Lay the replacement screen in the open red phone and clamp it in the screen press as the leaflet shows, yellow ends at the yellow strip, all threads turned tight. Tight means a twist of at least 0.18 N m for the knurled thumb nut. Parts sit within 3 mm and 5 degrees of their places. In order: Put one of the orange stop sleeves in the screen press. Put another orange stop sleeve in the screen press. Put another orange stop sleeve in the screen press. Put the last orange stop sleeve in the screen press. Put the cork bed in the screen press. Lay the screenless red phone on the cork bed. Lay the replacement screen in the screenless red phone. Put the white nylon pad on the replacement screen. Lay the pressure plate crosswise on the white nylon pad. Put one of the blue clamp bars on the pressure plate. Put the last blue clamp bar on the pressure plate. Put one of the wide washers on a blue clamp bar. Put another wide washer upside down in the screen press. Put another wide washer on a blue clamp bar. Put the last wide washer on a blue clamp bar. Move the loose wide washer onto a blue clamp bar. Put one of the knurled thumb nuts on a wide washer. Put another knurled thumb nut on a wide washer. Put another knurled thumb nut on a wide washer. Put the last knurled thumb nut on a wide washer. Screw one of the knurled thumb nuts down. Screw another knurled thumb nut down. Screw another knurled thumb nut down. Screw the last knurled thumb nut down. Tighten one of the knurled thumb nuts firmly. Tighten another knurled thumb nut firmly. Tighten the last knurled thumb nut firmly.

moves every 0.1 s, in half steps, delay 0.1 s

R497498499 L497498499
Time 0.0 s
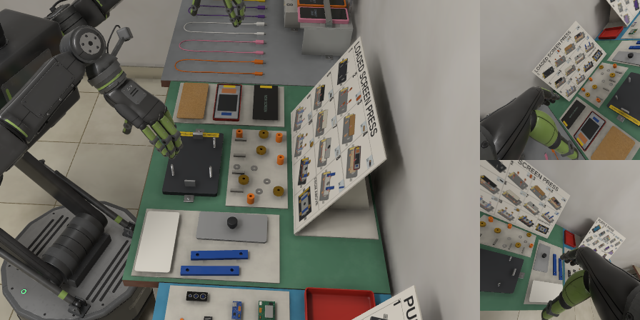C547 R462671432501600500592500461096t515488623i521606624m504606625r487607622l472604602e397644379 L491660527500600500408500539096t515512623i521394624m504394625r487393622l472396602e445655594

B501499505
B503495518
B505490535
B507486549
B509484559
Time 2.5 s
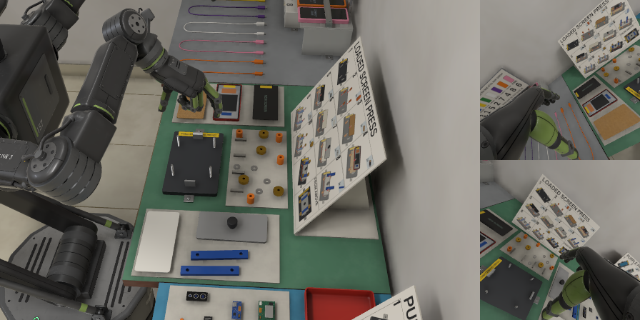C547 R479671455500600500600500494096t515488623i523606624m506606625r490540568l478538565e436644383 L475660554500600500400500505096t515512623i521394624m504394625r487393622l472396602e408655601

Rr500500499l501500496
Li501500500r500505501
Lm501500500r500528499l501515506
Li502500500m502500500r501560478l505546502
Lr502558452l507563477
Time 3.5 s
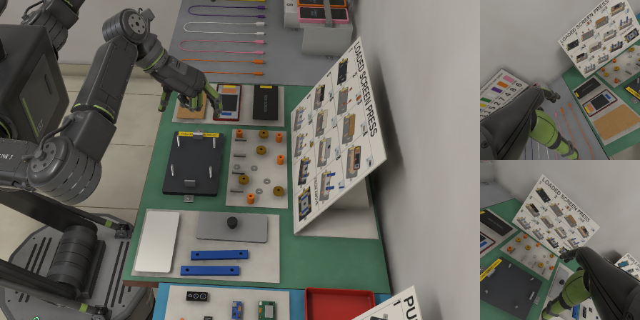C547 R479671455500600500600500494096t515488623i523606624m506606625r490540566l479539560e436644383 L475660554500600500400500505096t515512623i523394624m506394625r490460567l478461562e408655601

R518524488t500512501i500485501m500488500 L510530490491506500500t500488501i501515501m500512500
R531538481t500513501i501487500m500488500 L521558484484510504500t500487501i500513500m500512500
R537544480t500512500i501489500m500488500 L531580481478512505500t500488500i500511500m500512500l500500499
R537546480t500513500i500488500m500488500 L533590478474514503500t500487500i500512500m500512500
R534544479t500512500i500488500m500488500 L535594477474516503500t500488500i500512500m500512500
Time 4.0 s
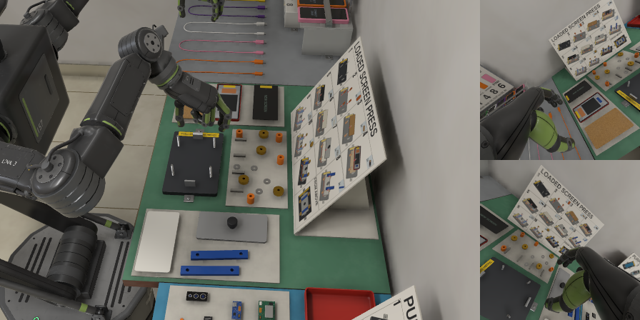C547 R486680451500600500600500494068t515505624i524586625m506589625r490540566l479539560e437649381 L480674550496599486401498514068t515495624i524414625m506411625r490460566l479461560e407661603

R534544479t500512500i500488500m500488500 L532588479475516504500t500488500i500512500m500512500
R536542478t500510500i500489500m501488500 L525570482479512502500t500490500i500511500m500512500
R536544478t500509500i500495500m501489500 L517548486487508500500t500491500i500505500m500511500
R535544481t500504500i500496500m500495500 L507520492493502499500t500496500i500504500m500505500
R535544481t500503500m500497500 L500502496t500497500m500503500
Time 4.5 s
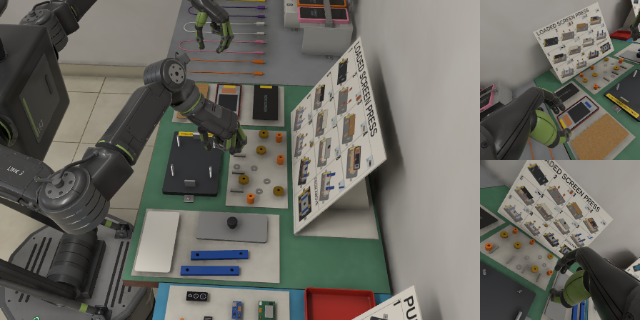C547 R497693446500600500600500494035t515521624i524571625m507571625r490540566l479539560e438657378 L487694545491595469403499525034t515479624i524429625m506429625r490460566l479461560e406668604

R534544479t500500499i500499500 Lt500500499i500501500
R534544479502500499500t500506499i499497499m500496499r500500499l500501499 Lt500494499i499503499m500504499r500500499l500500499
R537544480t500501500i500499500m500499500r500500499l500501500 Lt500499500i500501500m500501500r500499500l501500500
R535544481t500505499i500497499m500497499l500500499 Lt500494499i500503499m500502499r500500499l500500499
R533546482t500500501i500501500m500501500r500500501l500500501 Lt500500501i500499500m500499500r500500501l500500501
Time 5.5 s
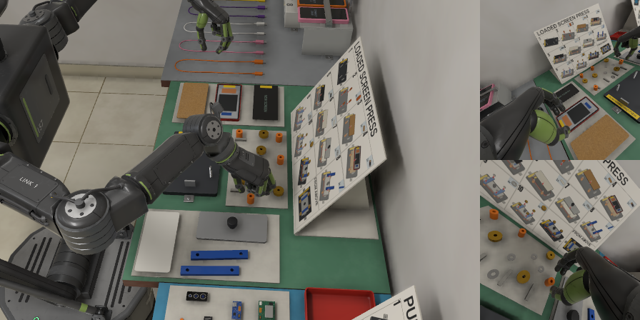C547 R514719438500600501600500494028t515525625i523568625m506569625r490540566l479539560e440672378 L488694545492595469403499524028t515475625i523432625m506432625r490460567l478461560e405669605

hold
hold
R498498496
hold
R495496496 L496496497
hold
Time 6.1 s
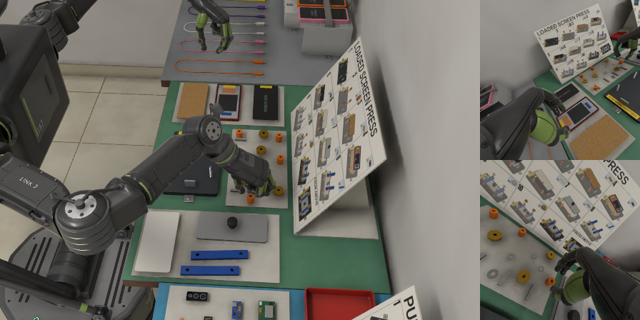C547 R514719438500600501600500494028t515525625i523568625m506569625r490540566l479539560e440672378 L487694545492595469403500524028t515475624i523432625m506432625r490460567l478461560e405668605

L496496497
R499498498
hold
hold
R498512501
R499528503
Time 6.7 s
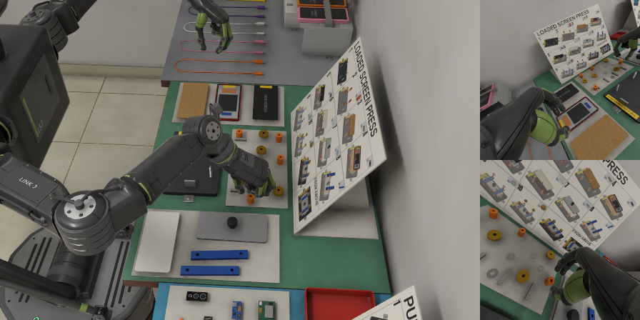C547 R513719438500600501600500494028t515525625i523568625m506569625r490540566l479539560e439672378 L487694545492595469403500524028t515475624i523432625m506432625r490460567l478461560e405668605

R499532503
R498528501500500500500
R497516499
hold
hold
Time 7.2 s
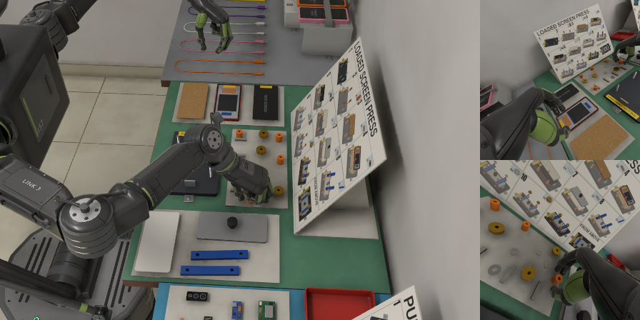C547 R514726439500600501600500494028t515525625i523568625m506569625r490540566l479539560e440675379 L487694545492595469403499524028t515475624i523432625m506432625r490460567l478461560e405668605

R499498498
hold
Rt500506499i500497500m500496500
hold
Rt500506500i500497501m500496501
Ri500497500m500496500
Rt500503500i500496500m500495500
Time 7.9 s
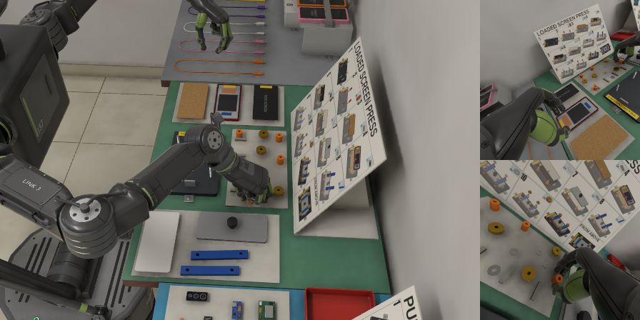C547 R514726439500600501600500494019t515531624i523565626m506564626r490540566l479539560e440675379 L487694545492595469403500524028t515475624i523432625m506432625r490460567l478461560e405668605

Rt500504500i500494500m500494500
Rt500505500m500495500
Rt500499500i500495500m500499500
Rt500503499i500498499m500498499l500500499
Rt500508497i500497498m500496498r500500498l500500498
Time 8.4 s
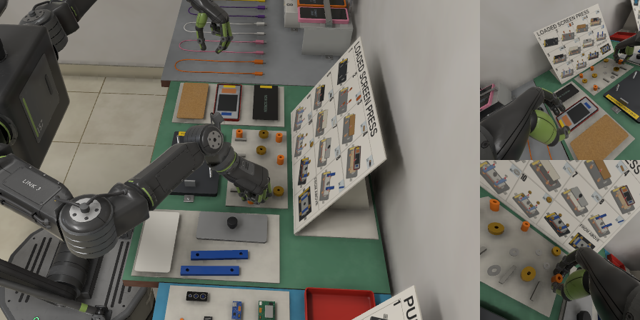C547 R514726439500600501600500494012t515532625i524560626m507559626r490540566l479539560e440675379 L487694545492595469403500524028t515475624i523432625m506432625r490460567l478461560e405668605

Rt501510497r500500497l501500497
Ri499497499r500500497
Rm499496498r500500497l501501497
Ri499496499r500500497
Rr500500497l500500498
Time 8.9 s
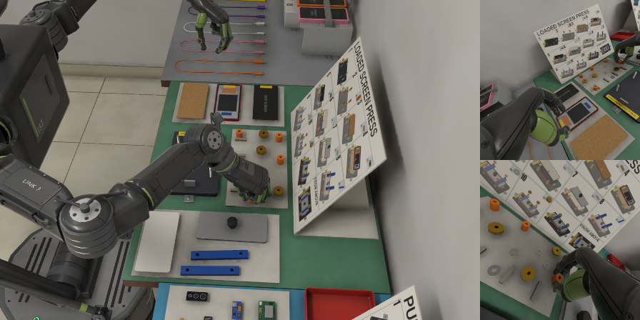C547 R514726439500600501600500494010t516534624i524560625m506559625r490540562l479540556e440675379 L487694545492595469403500524028t515475624i523432625m506432625r490460567l478461560e405668605

Rt500508498r500500497l500500498
Rl500500498
Rt500509498r500501497l500501498
Rl500501498
Rt500509497m500495498l500501498
R498496501i499495499r499501498
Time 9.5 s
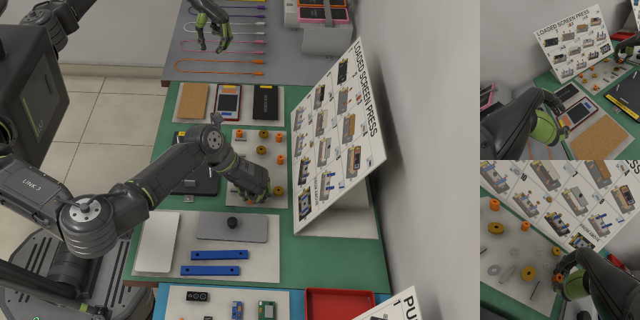C547 R514726439500600501600500494010t516535624i524560625m506559625r490541558l479541553e440675379 L487694545492595469403500524028t515475624i523432625m506432625r490460567l478461560e405668605

hold
R499498498r500501499
hold
R498496496
R497474499
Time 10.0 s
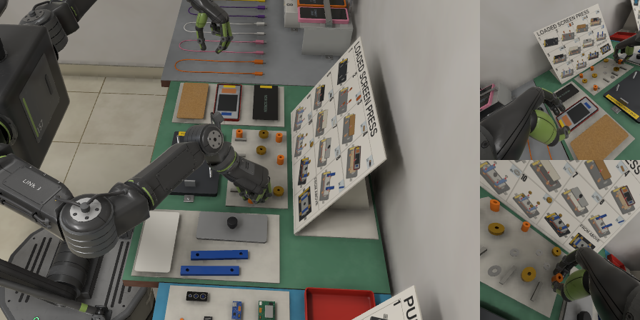C547 R514726439500600501600500494009t516535624i524559626m506559625r490542556l478541551e440675379 L487694545492595469403500524028t515475624i523432625m506432625r490460567l478461560e405668605

R496444502
R474432511
R443436524
R415458532t500510497i499495498r499501500
R400482538
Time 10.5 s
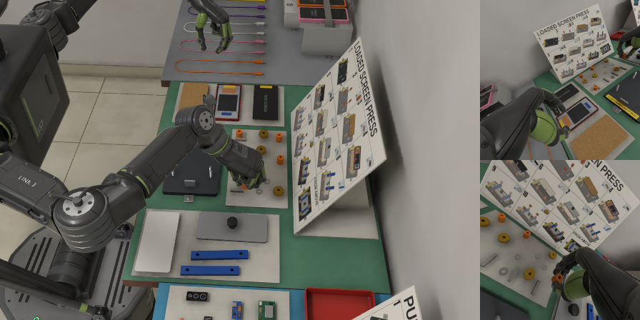C547 R508713442500600501600500494009t515535624i524559626m506559625r490542556l478541551e439669378 L487694545492595469403499524028t515475624i523432625m506432625r490460567l478461560e405668605

R394496539
R392498540
R393498542
R396500540
R413504533
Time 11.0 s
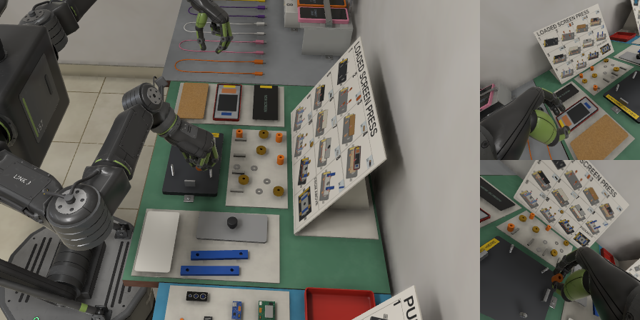C547 R480711453501600501600499494009t515535624i524559625m506559625r490543556l478541551e439666377 L487693545492595469403499524028t515475624i523432625m506432625r490460567l478461560e405668605

R437510522
R464510513
R486504503
hold
hold
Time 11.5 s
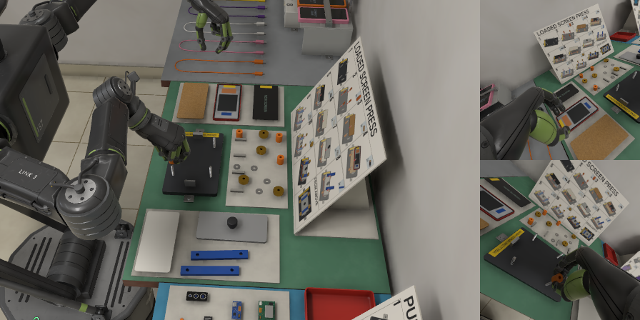C547 R465713458500600501600500494009t515535624i524559625m506559625r490543556l478541551e441666382 L487694545492595469403499524028t515475624i523432625m506432625r490460567l478461560e406668605

hold
R497500499
R495502498
R494504497
R495504496
R498504496
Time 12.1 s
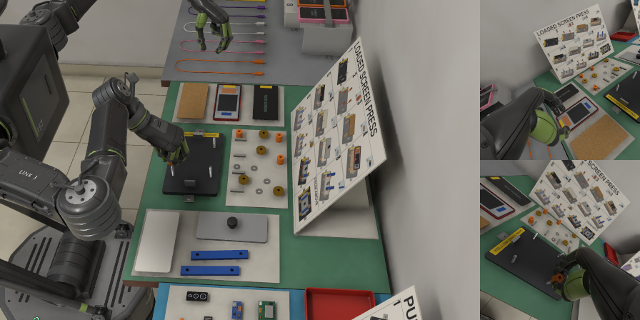C547 R465714458500600501600500494009t515535624i524559625m506559625r490543556l478541551e441666382 L487694545492595469403500524028t515475624i523432625m506432625r490460567l478461560e406668605

hold
R497502499
R497504499
R497504499
R499504498
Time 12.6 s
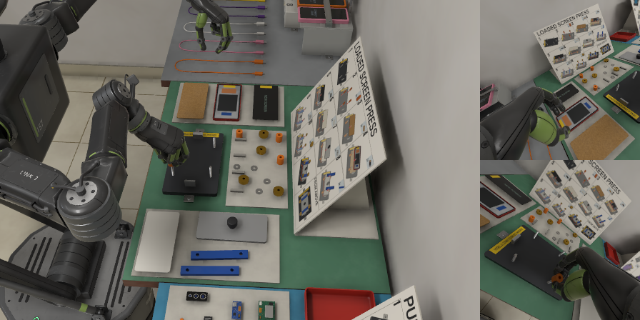C547 R465715458500600501600500494009t515535624i524559625m506559625r490543556l478541551e441667382 L487694545492595469403500524028t515475624i523432625m506432625r490460567l478461560e406668605

R498506496
R496508497
R497508499
R497508499
R497508499
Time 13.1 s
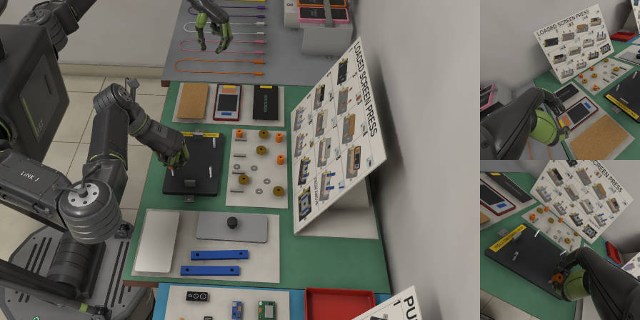C547 R465718458500600501600500494009t515535624i524559625m506559625r490543556l478541551e441669382 L487694545492595469403500524028t515475624i523432625m506432625r490460567l478461560e406668605

R497510499
R497510499
R497510499
R497508499
R497508499
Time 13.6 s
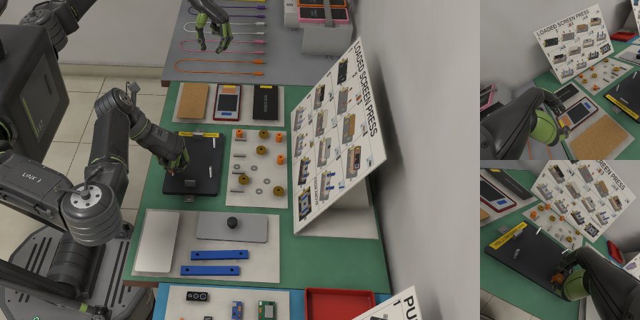C547 R464721458500600501600500494009t515535624i524559625m506559625r490543556l478541551e442670382 L487694545492595469403499524028t515475624i523432625m506432625r490460567l478461560e406668605

R497510499
R496510497
R496510497
R497510499
hold
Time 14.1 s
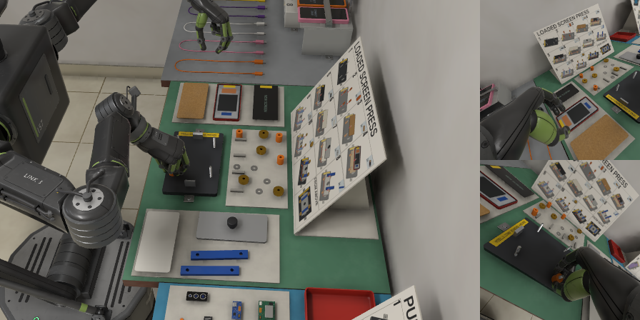C547 R464724458500600501600500494009t515535624i524559625m506559625r490543556l478541551e442672382 L487694545492595469403499524028t515475624i523432625m506432625r490460567l478461560e405668605

R497500499
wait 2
Rt500506498i499496499m500497499
Rt500501500i500499500m500499500
Rt500498500i500502500m500502500
Rt500496500i500504500m500504500
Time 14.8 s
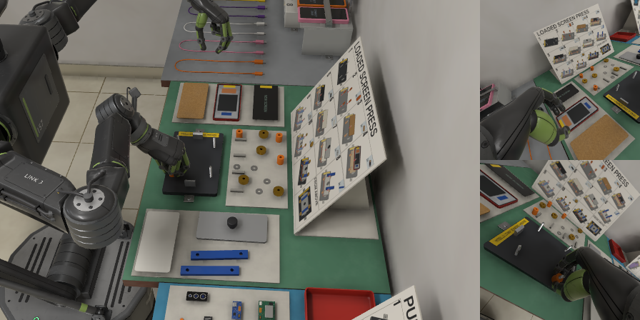C547 R464724458500600501600500494011t515534624i524560626m506560626r490543556l478541551e442673382 L487694545492595469403500524028t515475624i523432625m506432625r490460567l478461560e405668605

Rt500492500i500508500m500508500r500499501l500499501
Rt500492500i500509500m500509500r500499504l500499504
Ri500505500m500506500l500499503
Rm500502500r500499507l501499506
hold
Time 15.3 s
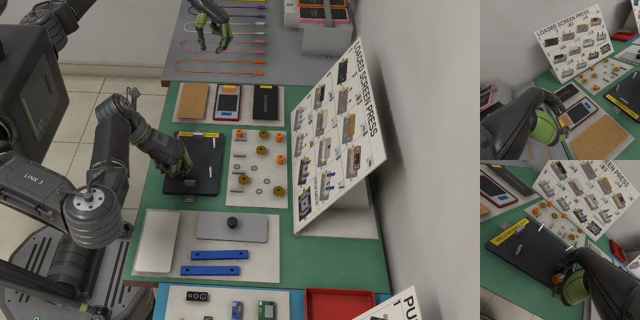C547 R464724458500600501600500494029t515526624i524569625m506570626r490541560l478540555e442673382 L487694545492595469403500524028t515475624i523432625m506432625r490460567l478461560e405668605

Rr500499505l501499504
Rr500500502
Rr500500501
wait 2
R499490498
R499468498
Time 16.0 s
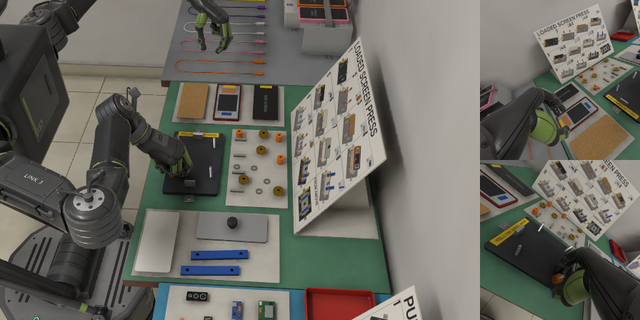C547 R464724458500600501600500494029t515525624i524569625m506569626r490540566l479539559e442673382 L487694545492595469403500524028t515475624i523432625m506432625r490460567l478461560e406668605

R504450498
R514442501500504500500
R538448507500508500500
R573470513500516500500
R600492517500522500500
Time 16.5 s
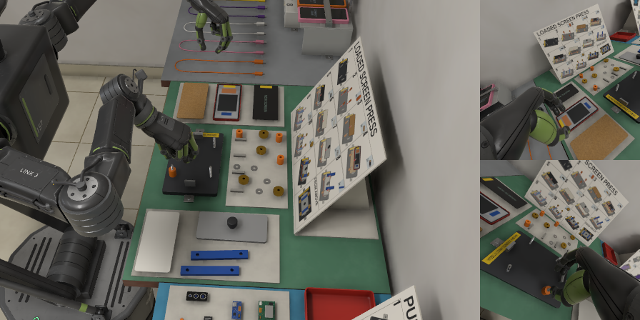C547 R474712460500600501599500487029t515525624i524569625m506569626r490540566l479539559e443666385 L487693545492595469403500524028t515475624i523432625m506432625r490460567l478461560e406668605

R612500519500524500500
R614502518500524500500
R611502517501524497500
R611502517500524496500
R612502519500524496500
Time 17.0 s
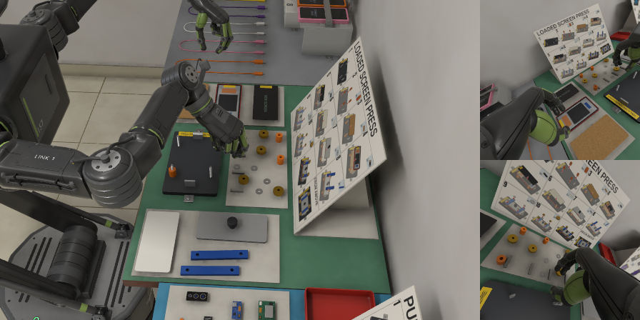C547 R502712465499600501594501467029t515525624i524569625m506569626r490540566l479539559e448666398 L487694545492595469403499524028t515475624i523432625m506432625r490460567l478461560e406668605

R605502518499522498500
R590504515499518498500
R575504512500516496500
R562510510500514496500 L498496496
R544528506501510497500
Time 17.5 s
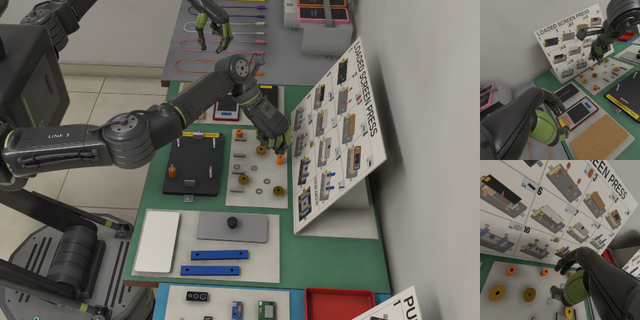C547 R528713470500600501587501450029t515525624i524569625m506569626r490540566l479539559e452667424 L487694545492595469403499524028t515475624i523432625m506432625r490460567l478461560e405668605

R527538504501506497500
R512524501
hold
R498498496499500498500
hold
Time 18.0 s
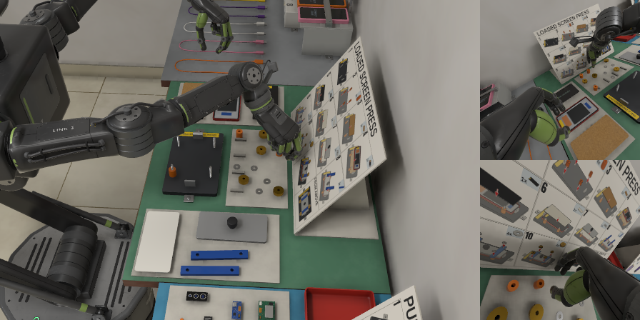C547 R533719471500600501585500447029t515525624i524569625m506569626r490540566l479539559e451671435 L487693544492595469403500524028t515475624i523432625m506432625r490460567l478461560e406668605

hold
R496498509500484500500
R495498516500466500500
R497498520502454499500
R497498524502448499500
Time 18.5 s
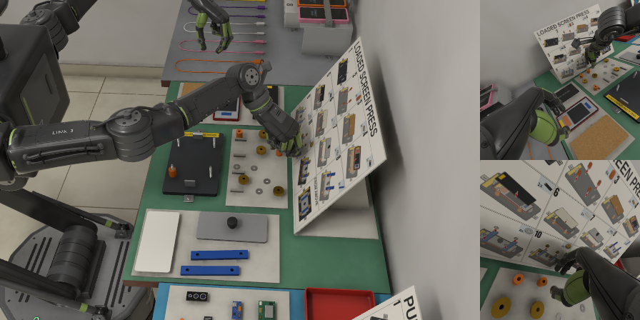C547 R533719474501600501594500467029t515525624i524569625m506569626r490540566l479539559e451671429 L487693545492595469403500524028t515475624i523432625m506432625r490460567l478461560e406668605

R494498523500454500500
R496498518500464500500
R498498508502480499500
hold
hold
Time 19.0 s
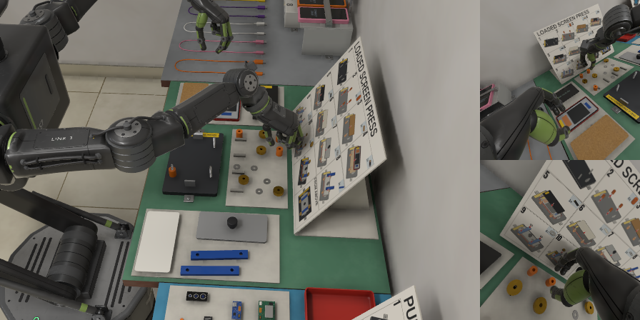C547 R533719478501600501600499494029t515525624i524569625m506569626r490540566l479539559e452672425 L487693545492595469403500524028t515475624i523432625m506432625r490460567l478461560e406668605

hold
R497514499500500500500
R498532501
R498532501
R497524499
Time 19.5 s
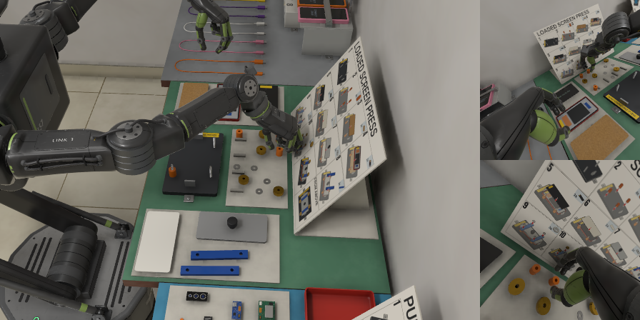C547 R533724479500600501600500494029t515525624i524569625m506569626r490540566l479539559e452674426 L487693545492595469403500524028t515475624i523432625m506432625r490460567l478461560e406668605

R496512497
hold
Rm501501500
hold
Rt500504500i500495500m500495500
hold
Rt500504500i500495500m500495500
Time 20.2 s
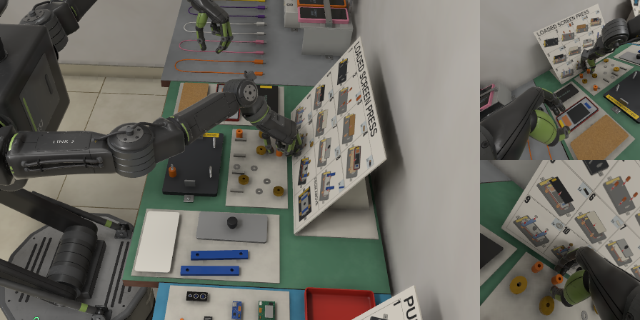C547 R533726478501600501600499494027t515526624i524568625m507567625r490540566l479539559e452676425 L487693545492595469403500524028t515475624i523432625m506432625r490460567l478461560e406668605

Rt500503500i500495500m500495500
Rt500503500i500495500m500495500
Rt500503500i500494500m500495500
Rt500504500i500494500m500495500
Rt500504500i500494500m500495500
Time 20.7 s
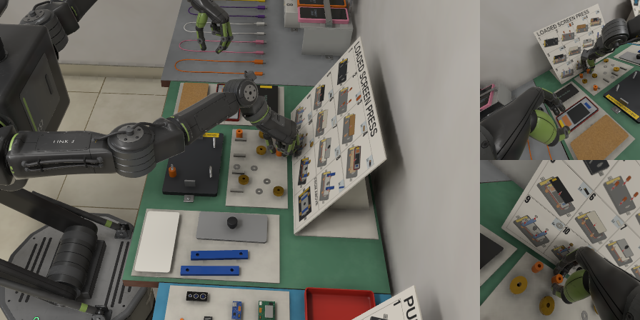C547 R533726479500600501600500494013t515531624i524559626m506559625r490540566l479539559e452676426 L487693545492595469403500524028t515475624i523432625m506432625r490460567l478461560e406668605

Rt500502499i500498499m500499499
Rt501506498i499498498m500498498r500500499l500500499
Rt501511497i498496498m500496498r500500497l501500497
Rt501512497m500495498
Ri499494498r500500497l501501497
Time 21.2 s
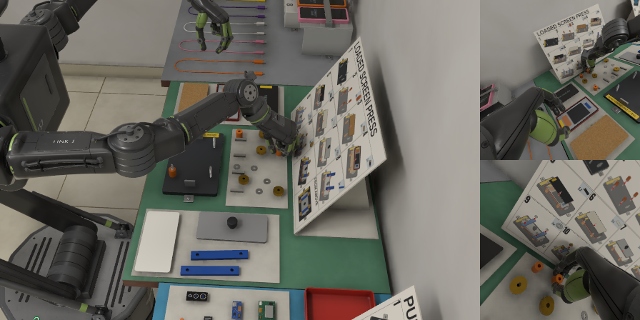C547 R533726478501600501600500494010t515532624i524557625m506557625r490540564l479539558e452676426 L487693545492595469403500524028t515475624i523432625m506432625r490460567l478461560e406668605

Ri499493498m499494497r500500497l501500497
Rl500500498
Rr500500497l500500498
hold
R499492498m500495498r500501497l500501498
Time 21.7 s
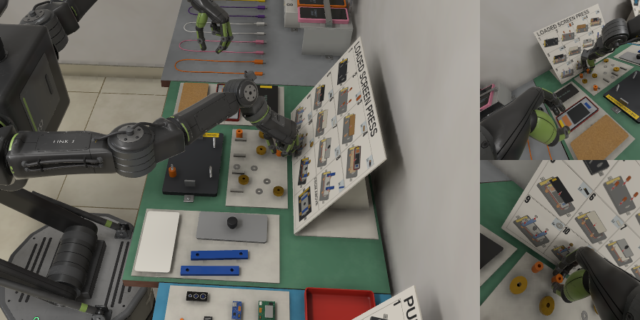C547 R533726479500600501600500494009t515533624i524557626m506557625r490540560l479539554e452676426 L487693545492595469403500524028t515475624i523432625m506432625r490460567l478461560e406668605

R497468499
R492442498
R470432487r500501498l500501499
R445438473
R421460458
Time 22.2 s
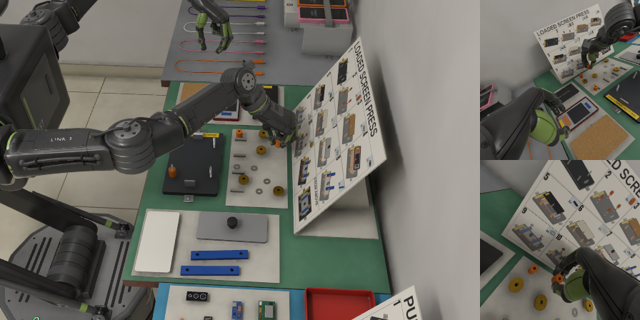C547 R530717478501600501600499494009t515533624i524557626m506557625r490541557l478541552e452670422 L487694545492595469403499524028t515475624i523432625m506432625r490460567l478461560e406668605

R404484452r500502499l500501499e488494402
R398498450e483498409
R399500452e478498417
R399498452
R405502454
